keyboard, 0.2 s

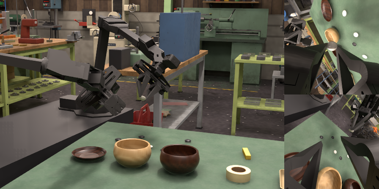R -99 275 1202, 25 51 82, 70 -68 21, 42. L 10 289 1313, -26 55 -79, 70 68 24, 20. Camera 448, 0 21 98, 100 -1 0

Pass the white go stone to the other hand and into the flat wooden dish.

R> d9 r1 w5 i7 e3 l1 L> a15 r8 s3 k8 e3 j1 x10
